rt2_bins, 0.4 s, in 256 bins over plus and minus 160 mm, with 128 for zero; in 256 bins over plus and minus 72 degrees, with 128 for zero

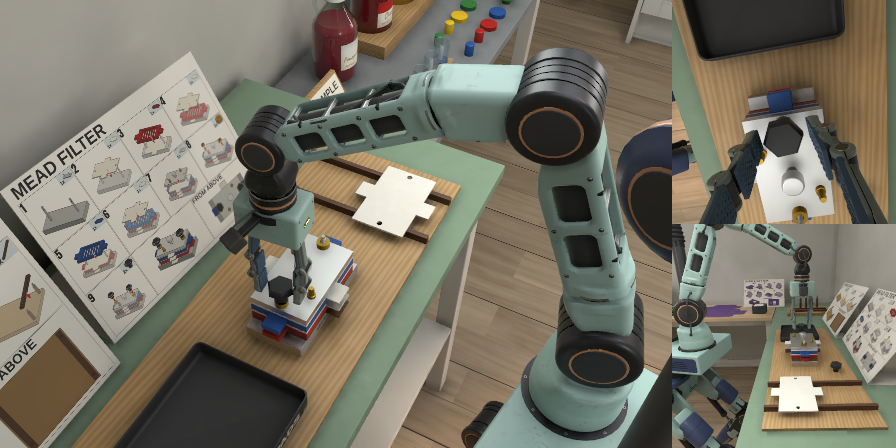R 455 147 934, 0 0 -100, 96 27 0, 52. Base. Camera -52 665 1824, 42 -54 -73, -79 -62 1

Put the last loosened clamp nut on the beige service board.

0 128 128 128 128 128 81 236 128 128 128
